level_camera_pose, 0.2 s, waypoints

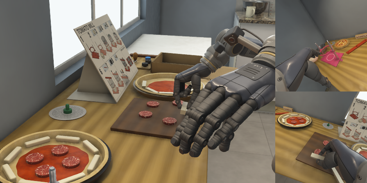R 149 392 945, -12 91 -39, -96 -1 27, 4, tips 15 32 125, 16 59 126, 7 43 72, -9 40 64, -21 39 57. L 102 237 430, -37 91 -17, 69 39 61, 96, tips 15 12 123, 21 -106 124, 4 -106 125, -13 -107 122, -28 -104 102. Base. Camera 1322, 1 35 94, 100 -2 0
R537598486488591461404499527004t500500500i500500500m500500500r500500500l500500500 L525559357463591483569539561096t500500500i500500500m500500500r500500500l500500500 B500500500

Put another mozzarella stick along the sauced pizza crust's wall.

R533594510481591463408497540000t500503500i500496499 L526559358463591483568539562096 B499499500
